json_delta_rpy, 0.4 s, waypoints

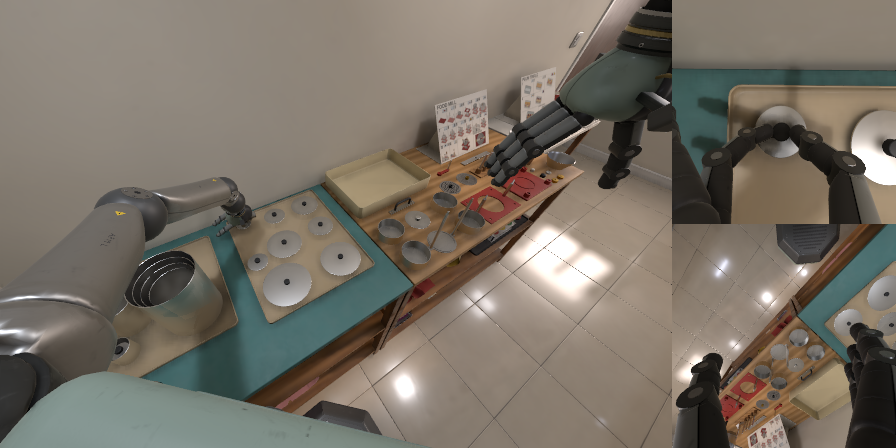R 472 -238 548, 0 0 -100, 0 100 0, 126, tips 0 -75 145, 23 74 147, 0 74 147, -23 74 147. L 721 512 35, 40 30 -87, 62 -79 1, 15, tips 0 15 146, 23 -102 130, 0 -18 147, -23 -102 129. Base. Camera 134 15 753, 66 12 -74, 18 -98 0

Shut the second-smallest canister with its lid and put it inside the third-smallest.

{"right": {"position": {"x": -0.8, "y": -0.1, "z": 0.9}, "rotation": {"roll": 0.0, "pitch": -0.1, "yaw": 0.0}, "thumb": {"thumb_x": 0.0, "thumb_y": 0.1, "thumb_z": 0.0}, "index": {"index_x": 0.0, "index_y": -0.1, "index_z": 0.0}}, "left": {"position": {"x": -28.0, "y": -3.4, "z": 50.3}, "grip": 0.00, "thumb": {"thumb_x": 0.0, "thumb_y": -11.0, "thumb_z": -5.8}, "index": {"index_x": 0.0, "index_y": 9.4, "index_z": 7.7}, "middle": {"middle_x": 0.0, "middle_y": 21.7, "middle_z": -8.6}, "ring": {"ring_x": 0.0, "ring_y": 9.7, "ring_z": 8.1}}, "base": {"forward": 0.3, "left": -0.1, "turn_left": 0.0}}
